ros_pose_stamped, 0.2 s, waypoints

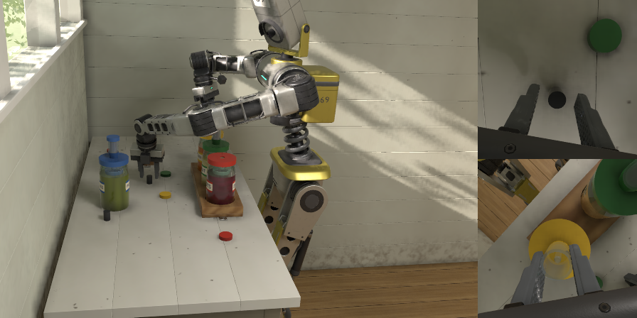R 264 -137 233, -22 14 -97, 55 84 0, 29. L 487 -93 35, -6 -25 -97, -97 24 0, 43. Base. Camera 517 1670 750, -19 -92 -34, -98 18 5
right_pose: {position: {x: 0.2636, y: -0.1366, z: 0.2333}, orientation: {x: -0.284, y: -0.950, z: -0.037, w: 0.126}}
right_gripper: {position: 0.0295}
left_pose: {position: {x: 0.4872, y: -0.0928, z: 0.0350}, orientation: {x: 0.613, y: -0.780, z: 0.080, w: 0.103}}
left_gripper: {position: 0.0430}
base: {forward: 0.0000, left: 0.0000, turn_left: 0.000}

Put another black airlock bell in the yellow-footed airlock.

right_pose: {position: {x: 0.2632, y: -0.1375, z: 0.2173}, orientation: {x: -0.285, y: -0.950, z: -0.036, w: 0.127}}
right_gripper: {position: 0.0002}
left_pose: {position: {x: 0.4875, y: -0.0926, z: 0.0340}, orientation: {x: 0.613, y: -0.779, z: 0.080, w: 0.103}}
base: {forward: -0.0002, left: 0.0000, turn_left: 0.000}
